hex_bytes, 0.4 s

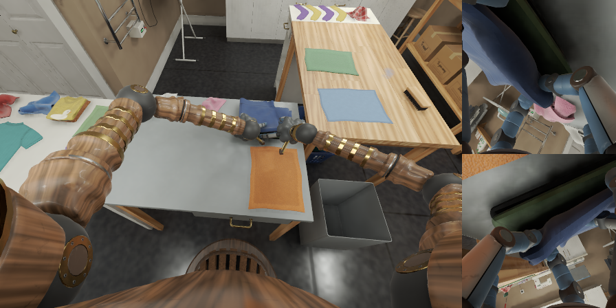R 270 794 648, -8 73 68, -33 -66 67, 4, tips 0 -8 177, 115 0 177, 0 16 180, -115 0 177. L 59 810 679, -6 73 68, 7 68 -73, 6, tips 0 12 174, 129 0 171, 2 -14 173, -125 0 172. Base. Head 5 58. Camera 1671, 0 85 53, 100 0 0

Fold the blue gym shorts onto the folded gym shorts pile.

8088117EE800800800B3F8005E986895C80172780CA4A8A769580070E7FF7ED7ED800800800A9F80092983B8778007948026F585577580079F800800800800800
